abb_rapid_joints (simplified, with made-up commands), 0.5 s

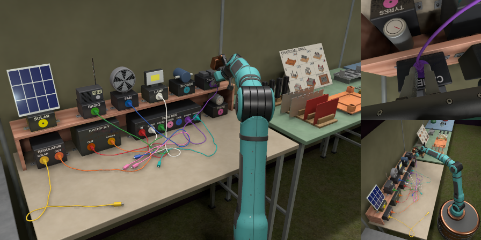R joints 20 14 84 38 45 -53, 919 -202 206, 73 20 -66, -27 96 0, 14. Base. Camera -638 446 819, 86 -25 -45, -28 -96 -1
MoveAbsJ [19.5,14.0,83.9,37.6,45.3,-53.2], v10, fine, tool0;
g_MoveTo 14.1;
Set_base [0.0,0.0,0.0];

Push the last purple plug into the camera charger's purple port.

MoveAbsJ [19.5,13.7,84.2,37.8,45.2,-53.2], v10, fine, tool0;
g_MoveTo 28.1;
Set_base [-0.1,0.0,0.0];
